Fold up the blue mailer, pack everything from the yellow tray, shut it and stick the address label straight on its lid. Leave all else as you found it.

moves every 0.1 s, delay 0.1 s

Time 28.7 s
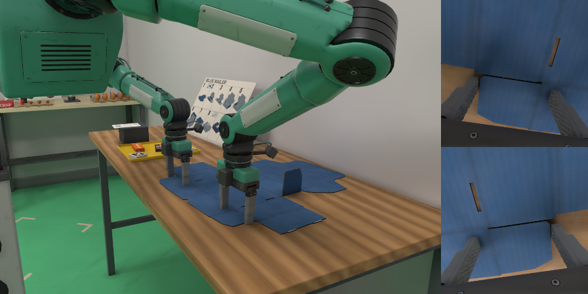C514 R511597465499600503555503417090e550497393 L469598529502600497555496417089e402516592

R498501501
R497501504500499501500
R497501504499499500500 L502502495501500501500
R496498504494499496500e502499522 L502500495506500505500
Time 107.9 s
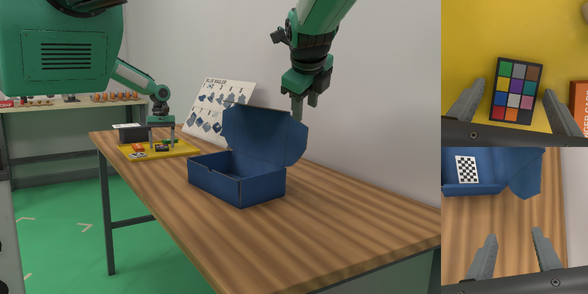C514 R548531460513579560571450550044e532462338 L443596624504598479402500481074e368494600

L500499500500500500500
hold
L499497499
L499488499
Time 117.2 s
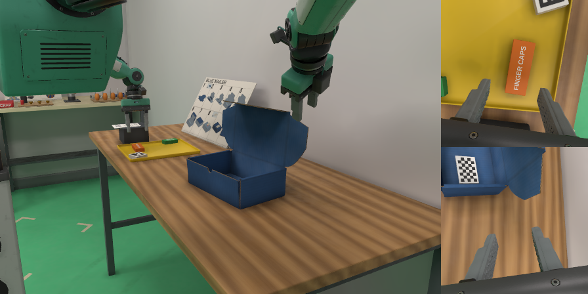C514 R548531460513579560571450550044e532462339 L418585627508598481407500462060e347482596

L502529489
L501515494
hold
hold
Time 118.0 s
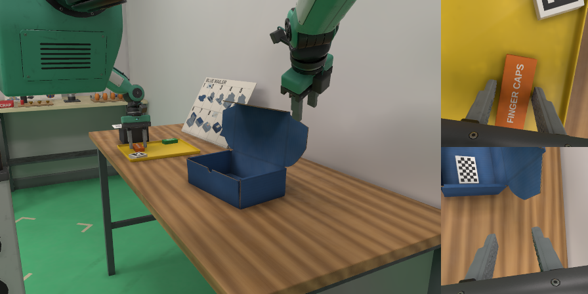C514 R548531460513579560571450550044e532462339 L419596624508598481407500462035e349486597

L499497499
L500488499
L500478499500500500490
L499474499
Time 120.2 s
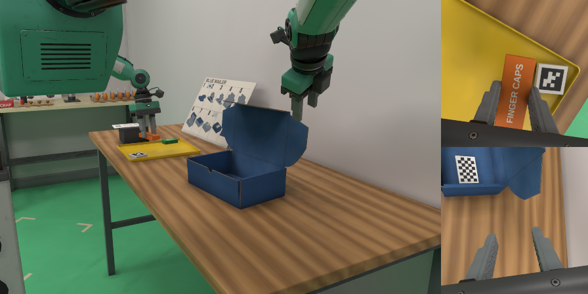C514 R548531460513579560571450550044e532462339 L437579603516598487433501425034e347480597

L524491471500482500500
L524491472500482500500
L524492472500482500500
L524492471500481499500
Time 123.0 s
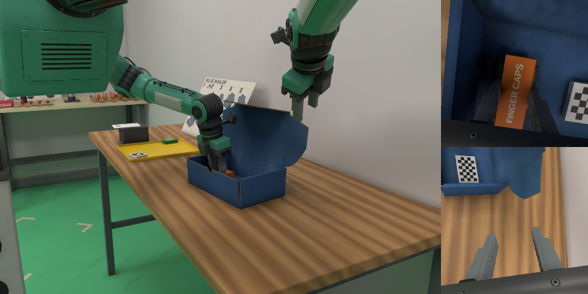C514 R548532460513579560571450550044e532462338 L501593524517598512559500419034e422525579

hold
hold
hold
L498499501
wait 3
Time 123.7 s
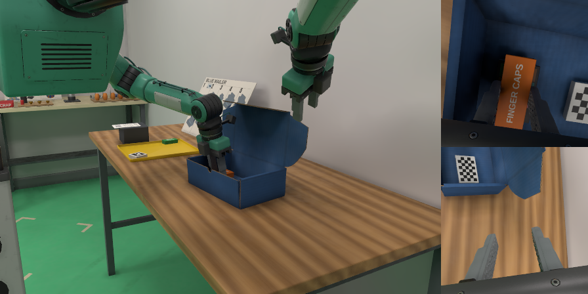C514 R548532460513579560571450550044e532462338 L501593525517598512558500419034e422525579

L499499500500500500514
L499499500500500500510
hold
hold
L498488499
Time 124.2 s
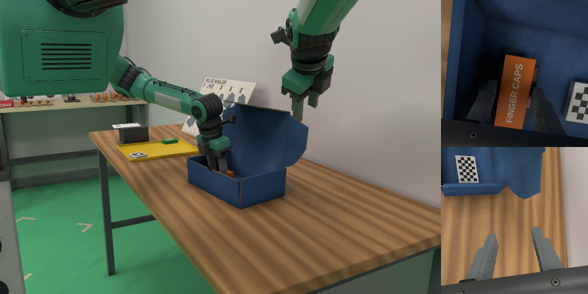C514 R548532460513579560571450550044e532462338 L501593525517598512558500419044e422525579

L498467497
L497452497e507482509
L495448499e507479510
L488459510500499500500e495482514
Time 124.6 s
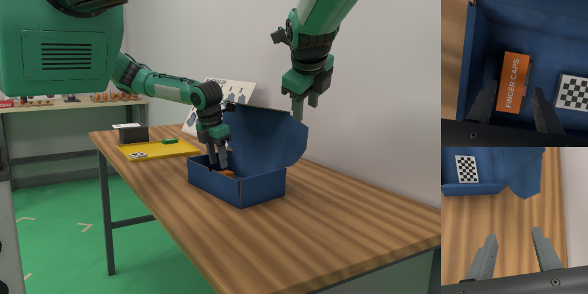C514 R548532460513579560571450550044e532462338 L500581524517598512558500419044e423521581

L477479526e475486520
L469495538e459488523
L466502541500499500500e455487521
L464504540500498501505
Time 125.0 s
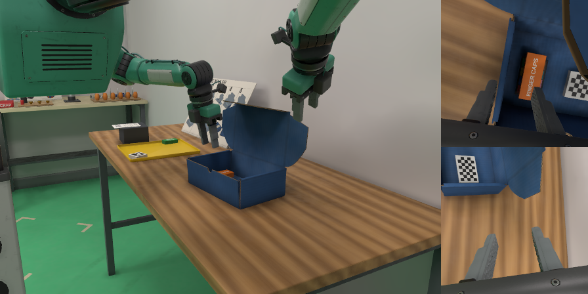C514 R548531460513579560571450550044e532462338 L490570535517598512559500419044e409512592

L463504537500498501500
L461504535500497500500
L459505533500496500500
L458505533500496500500
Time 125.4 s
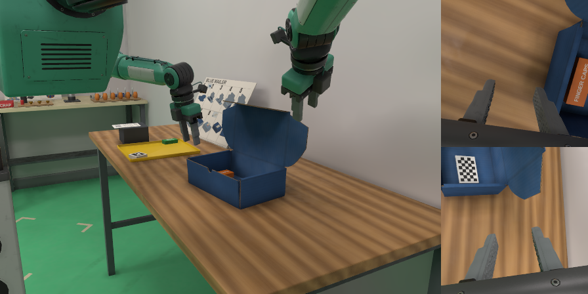C514 R548532460513579560571450550044e532462338 L477572550516598513562500421049e392508597

L459504532500496500500e452478506
L458504532500496500504
L458505531500496500500
L458505531500496500503
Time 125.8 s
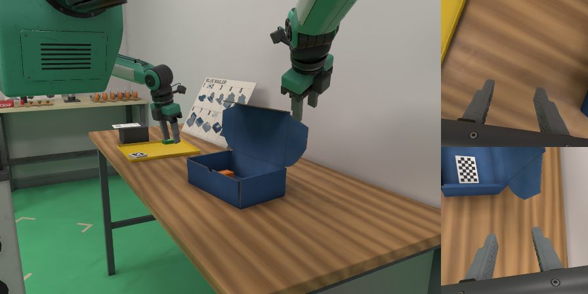C514 R548532460513579560571450550044e532462338 L456575566515598514567500426053e365497599

L459504531500496500500
L458504532500496500500
L459505531500496500500
L459505531500496500505
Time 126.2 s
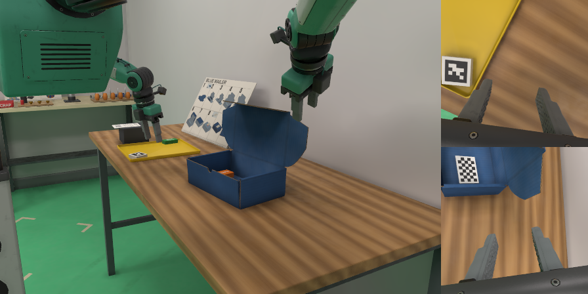C514 R548531460513579560571450550044e532462338 L441577578515598515571500429056e350488597

L459504531500496501500
L467503524501497501500
L485501511
L496500502
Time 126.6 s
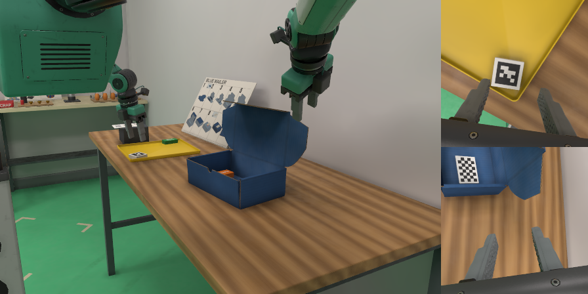C514 R548531460513579560571450550044e532462339 L425579591513598516574500433061e338477593

hold
hold
hold
hold
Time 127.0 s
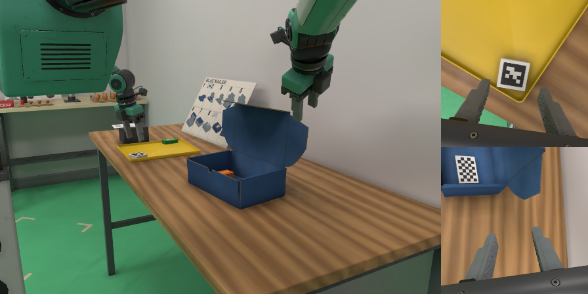C514 R548532460513579560571450550044e532462339 L424579591513598516575501433061e337477592

L500499498
hold
hold
hold
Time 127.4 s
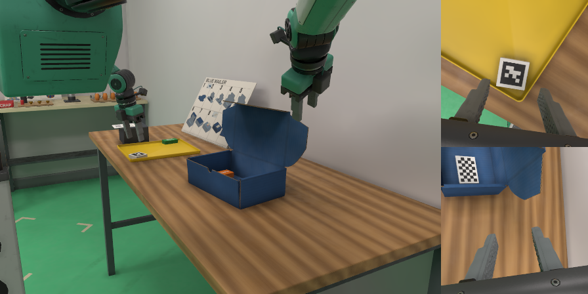C514 R548531460513579560571450550044e532462339 L424579591513598516575501433061e337477592

L502521504
L506541509
L507541509
L505529507
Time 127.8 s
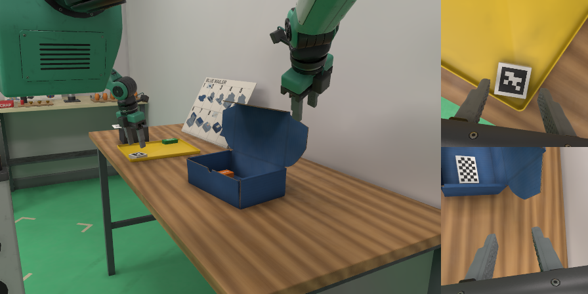C514 R548531460513579560571450550044e532462339 L425588593513598516575501433061e341482594

L502514504e509507503
L499504501
hold
L500499499500500500481
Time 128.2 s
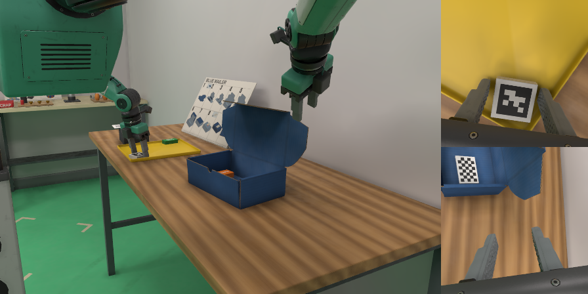C514 R548532460513579560571450550044e532462339 L427596595513598516575501433061e345486595

hold
hold
hold
L499497499
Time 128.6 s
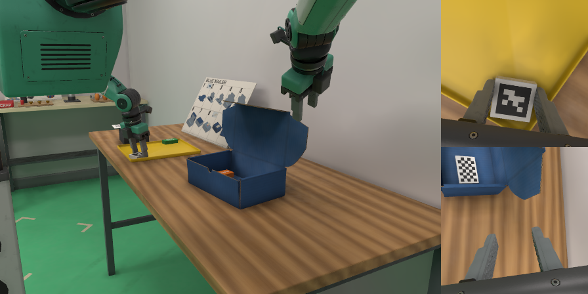C514 R548531460513579560571450550044e532462339 L427596595513598516575501433049e345486595

L499488499
L500478499500500499490
L500474499
L499475499
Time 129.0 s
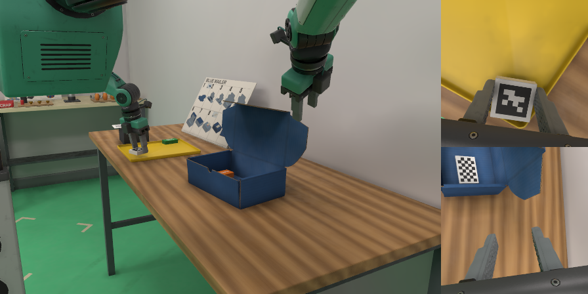C514 R548531460513579560571450550044e532462339 L427588595514598516575500433049e342482594

L499485500
hold
L499499499
L499499499
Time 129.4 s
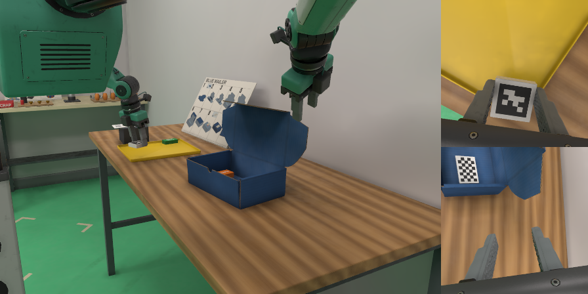C514 R548531460513579560571450550044e532462339 L427585595514598516575500433049e341481594

hold
hold
L516495485500501500500
L532492471500503500500
L539490464500504501500
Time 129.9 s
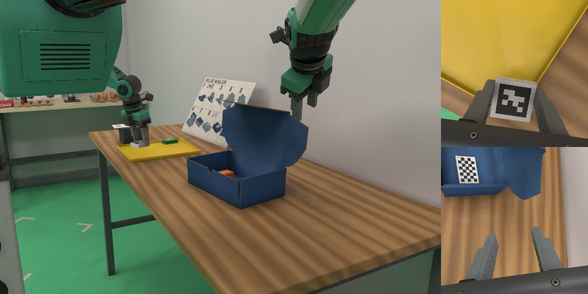C514 R548531460513579560571450550044e532462339 L433583589514598515573500432049e345484595

L539490465500504500500
L538490465500504500500e538521508
L538490465500504500500e540521507
L538490465500504500500
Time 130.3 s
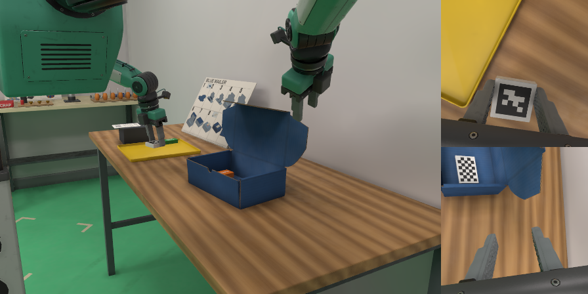C514 R548531460513579560571450550044e532462339 L448580576514598515570501428049e356492598

L538490465500504499500
L538490466500504499500
L537491465500504500500
L538490465500504500500e551517496
